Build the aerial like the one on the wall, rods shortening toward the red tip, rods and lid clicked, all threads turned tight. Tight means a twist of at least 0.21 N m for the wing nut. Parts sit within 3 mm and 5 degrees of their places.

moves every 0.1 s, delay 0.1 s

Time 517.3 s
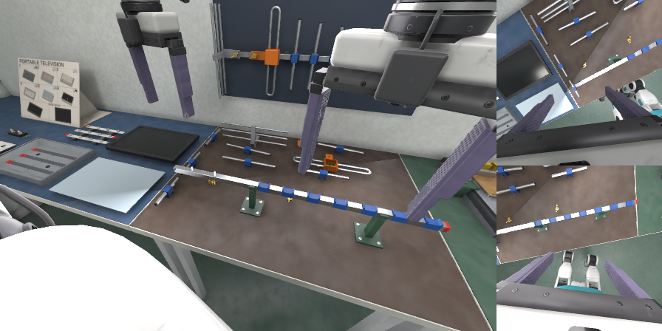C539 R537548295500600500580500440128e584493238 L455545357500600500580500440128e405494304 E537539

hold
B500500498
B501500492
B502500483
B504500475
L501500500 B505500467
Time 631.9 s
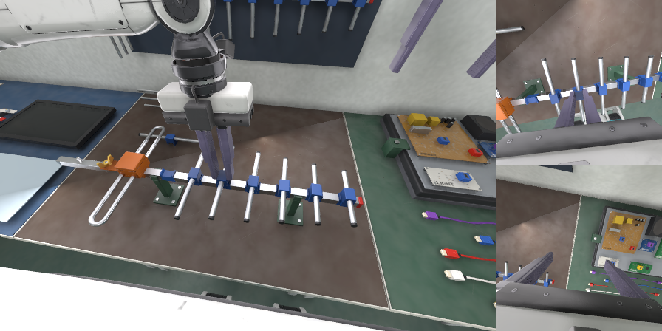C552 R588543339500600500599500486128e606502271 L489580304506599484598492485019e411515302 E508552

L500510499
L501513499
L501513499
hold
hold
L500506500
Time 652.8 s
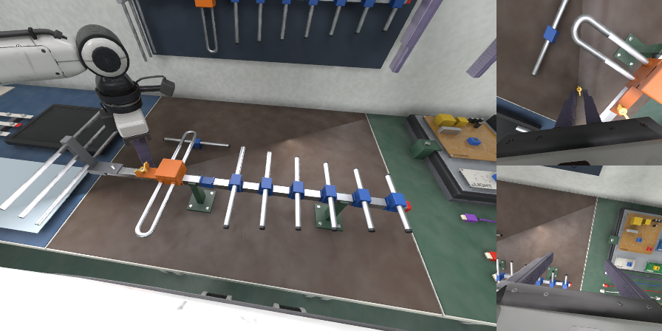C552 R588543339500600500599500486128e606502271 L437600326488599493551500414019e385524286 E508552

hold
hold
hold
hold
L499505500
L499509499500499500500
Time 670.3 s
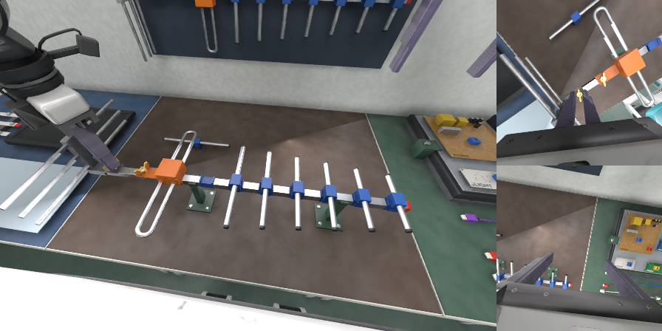C552 R588543339500600500599500486128e606502271 L428579312500600500582500443019e371523265 E508552

hold
hold
hold
L502490502
L505480506500502500514
L514482516500508500500
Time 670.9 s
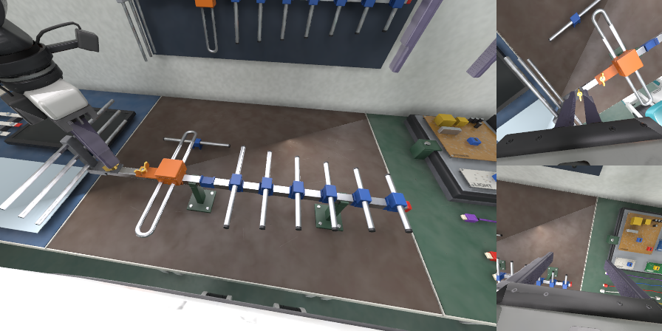C552 R588543339500600500599500486128e606502271 L429575314500600500581500442019e372522266 E508552

L522490527500513500500
L526494531500517500500
L526495531500518500500e524484528
L525495530501518500500
L525495530501519499500
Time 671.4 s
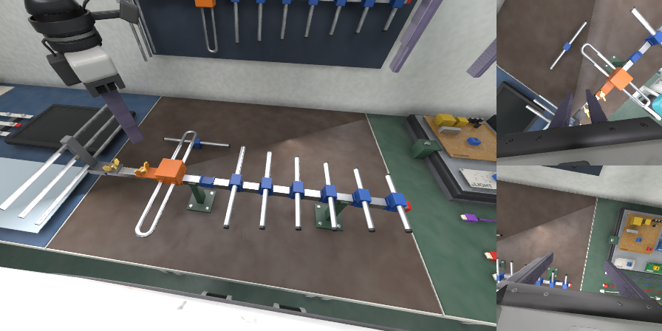C552 R588543339500600500599500486128e606502271 L443571331500600500557500417033e385513283 E508552

L525498530501519499500
L525500530501518500500
L524506530501518500500
L523512528501518500500
L520520524501519500500
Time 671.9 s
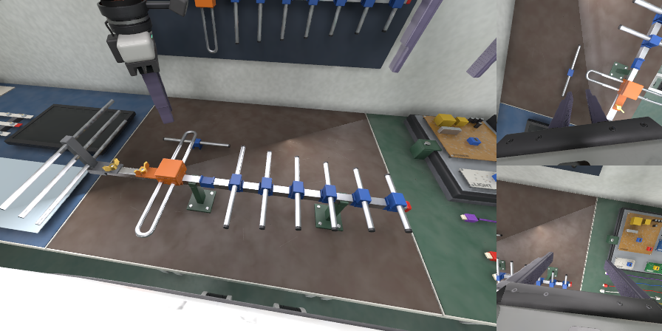C552 R588543339500600500599500486128e606502271 L456573346500600499528500404033e400513296 E508552

L517527520501519500500e518510514
L511533514501518499500e511511510
L507536509501517499500
L503536505501516500500
L501533501500513500500
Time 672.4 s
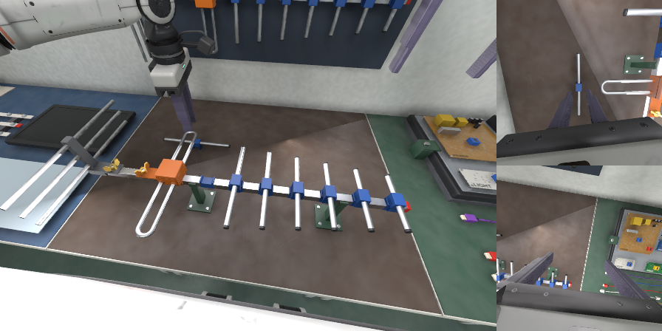C552 R588543339500600500599500486128e606502271 L462591353500600500494500400033e407521302 E508552

L500526500500508500500
L500518500501503500500
L500510500
hold
hold
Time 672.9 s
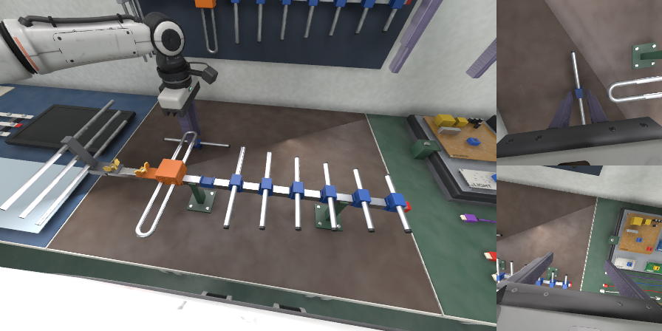C552 R588543339500600500599500486128e606502271 L462600353500600500486500401033e406525302 E508552

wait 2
L500504500
L500509499
L500511499
L500508500
hold
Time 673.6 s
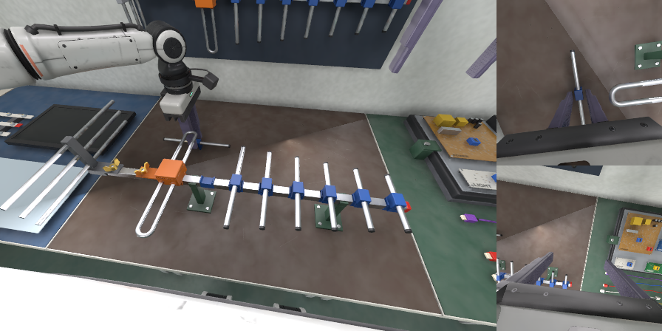C552 R588543339500600500599500486128e606502271 L461604353500600500486500401033e406527302 E508552

hold
L500500500499500500467
hold
hold
hold
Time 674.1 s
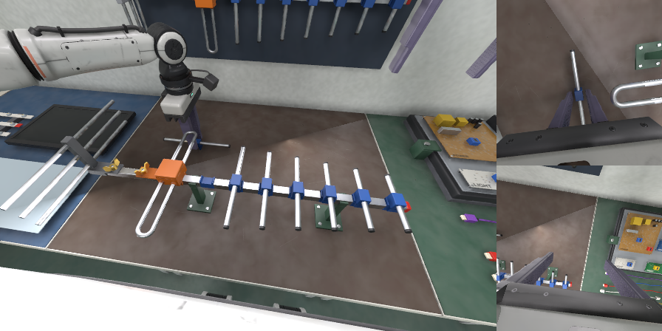C552 R588543339500600500599500486128e606502271 L461604353500600499486499401033e407527303 E508552

hold
hold
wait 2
L500488500500501500500e501490499
L500476500500503500500
L501468499500508500500
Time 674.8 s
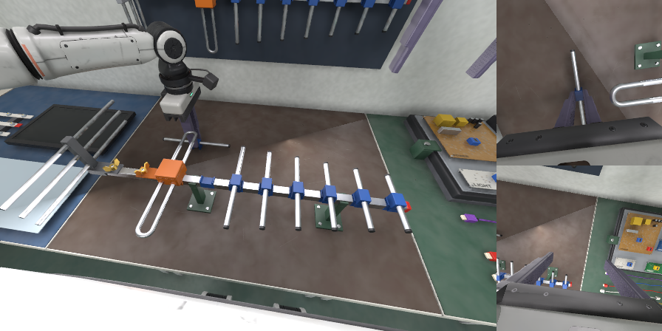C552 R588543339500600500599500486128e606502271 L461600353500600500485500401019e407523302 E508552

L500466499500514500500
L500466498500518500500
L501468497500519500500
L503469495500519500500
L504470492500518500500e501486497
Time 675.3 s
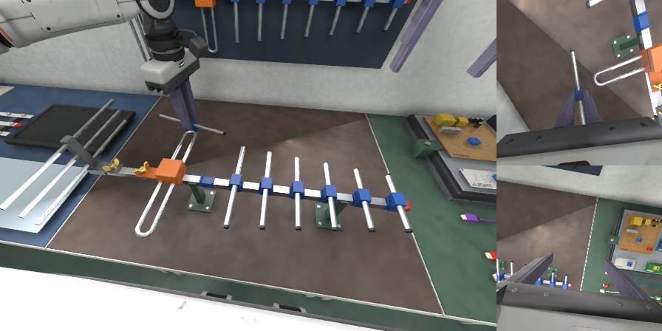C552 R588543339500600500599500486128e606502271 L462582352500600500457500410019e407517301 E508552

L505472488500518500500e500486496
L505474484500519500500e499488496
L507477480499519500500
L509481478500518500500
L510486475500518500500
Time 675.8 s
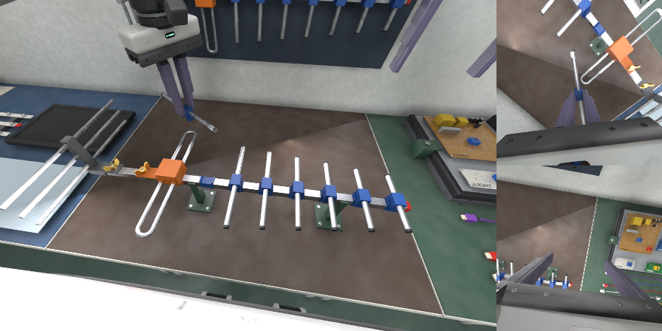C552 R588543339500600500599500486128e606502271 L465567343500600500428500431019e406511298 E508552

L510490472499518500500
L510494471499518500500
L511497471500518500500
L511500471500518500500e499496498
L511501470499519500500
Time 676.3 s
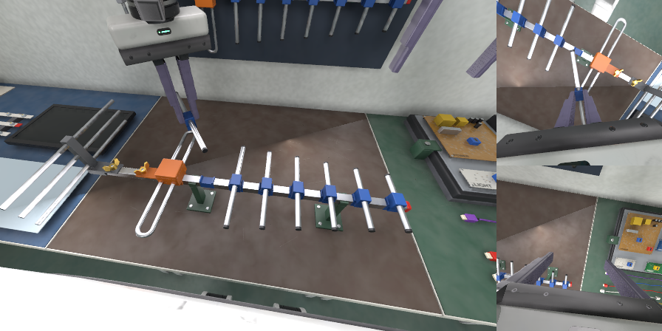C552 R588543339500600500599500486128e606502271 L472564326500600501407500464019e404509297 E508552

L512503470499519500500
L511504471499518500500
L511506471499518500500
L511510472499518500500
L509516477499517500500e503504503
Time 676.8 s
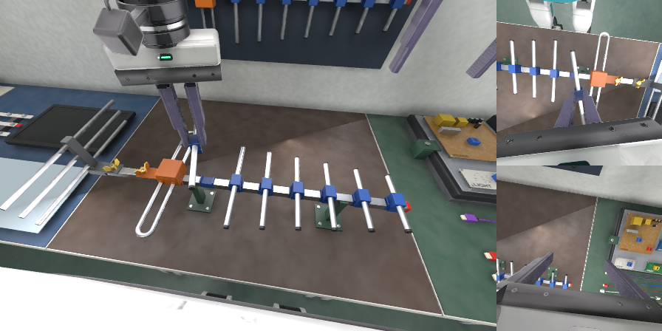C552 R588543339500600500599500486128e606502271 L477566311500600500400500495019e405510298 E508552

L506520483500515500500e502506503
L503520491500509499500e499508502
L502517497499504499500
L500510500
hold
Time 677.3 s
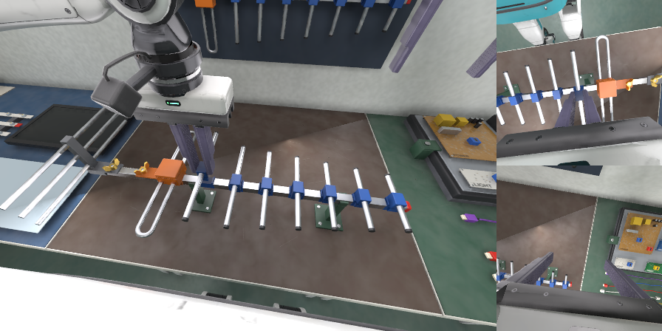C552 R588543339500600500599500486128e606502271 L480576305500600499401500514019e405514299 E508552

L500500500
hold
hold
L500503500501500500500
L500508500
L500510500
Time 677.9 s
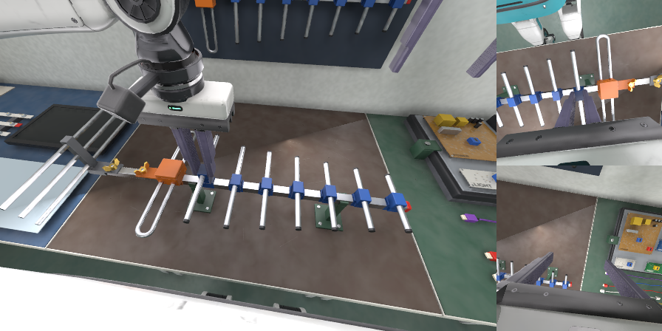C552 R588543339500600500599500486128e606502271 L480577305500600500401500514019e405514299 E508552

L500511500
L500511500
L500510500
L500510500
L500514500500500501500
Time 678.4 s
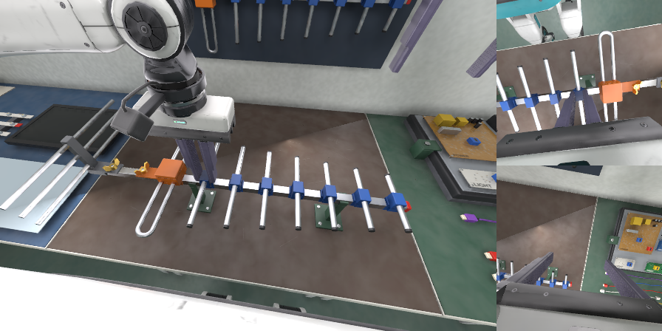C552 R588543340500600500599500486128e606502271 L480581305500600501401500514019e405516300 E508552

hold
hold
L500506500
L500499500
L500497500
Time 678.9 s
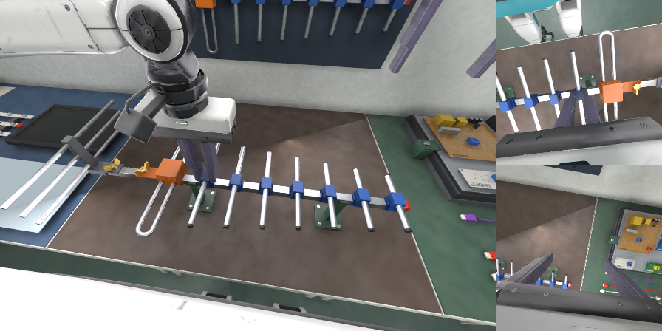C552 R588543339500600500599500486128e606502271 L480581305499600501401499514019e405516300 E508552

hold
hold
hold
L500497500500500500513
hold
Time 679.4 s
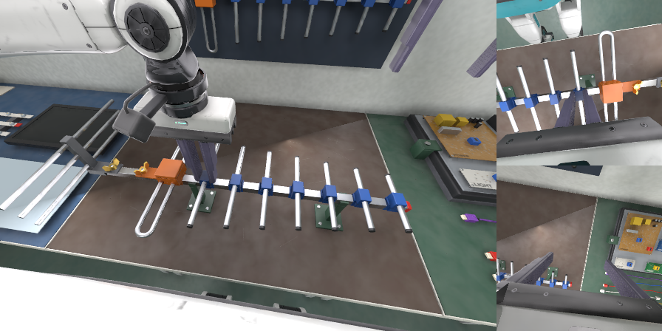C552 R588543339500600500599500486128e606502271 L480581305500600501401499514019e405516300 E508552

hold
hold
hold
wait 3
L500489500
L500477500e500486496
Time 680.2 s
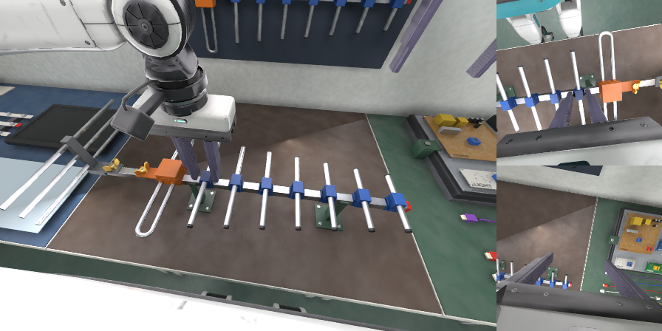C552 R588543339500600500599500486128e606502271 L480580305499600501401499514032e405515300 E508552

L500466500
L500460500500500500538
L500461500
L500467500
L500476500
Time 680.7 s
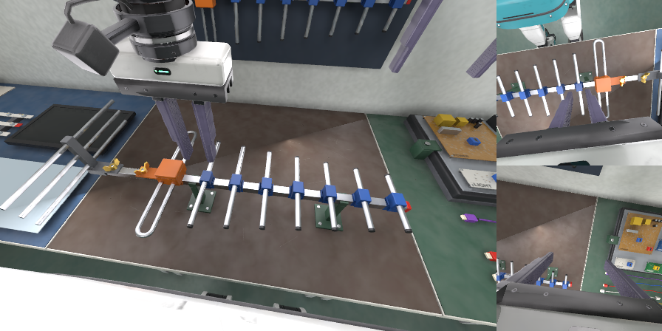C552 R588543339500600500599500486128e606502271 L480561305500600501401500514032e407507297 E508552

L500483501e503490497
L500491501
hold
hold
hold
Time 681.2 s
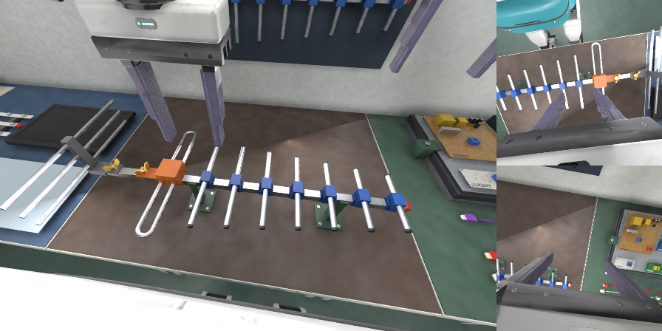C552 R588543339500600500599500486128e606502271 L480554305500600501401500514070e407504296 E508552

hold
hold
hold
hold
hold
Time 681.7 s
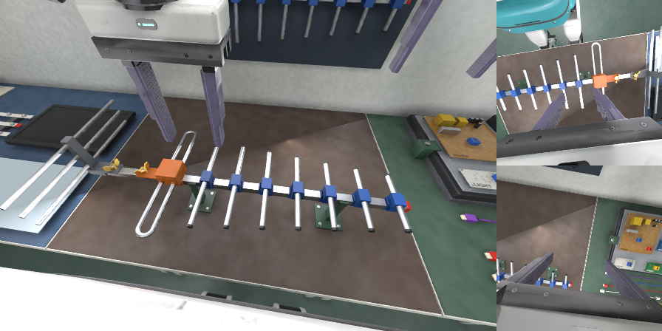C552 R588543339500600500599500486128e606502271 L480554305500600501401500514070e407504296 E508552

hold
hold
hold
hold
hold
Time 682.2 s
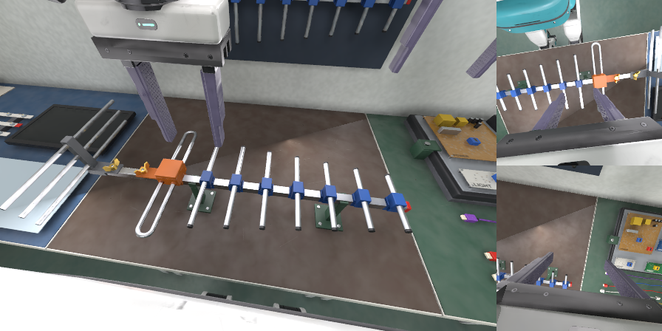C552 R588543339500600500599500486128e606502271 L480554305500600501401500514070e407504296 E508552

done
